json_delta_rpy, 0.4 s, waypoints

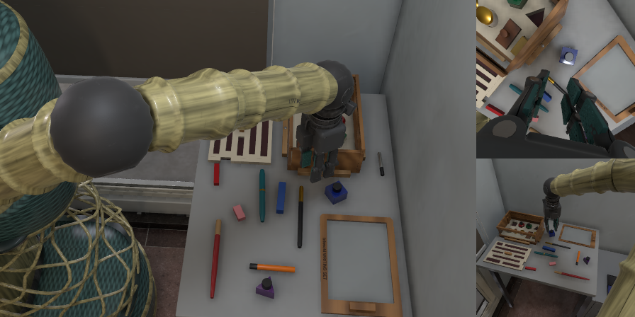R 734 -85 122, 1 0 -100, 41 -91 0, 32. Camera 591 -820 1074, -2 62 -78, 100 1 -1

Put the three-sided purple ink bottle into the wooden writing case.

{"arm": {"position": {"x": -67.0, "y": -151.2, "z": -1.3}, "rotation": {"roll": 0.0, "pitch": 0.6, "yaw": 12.0}}}
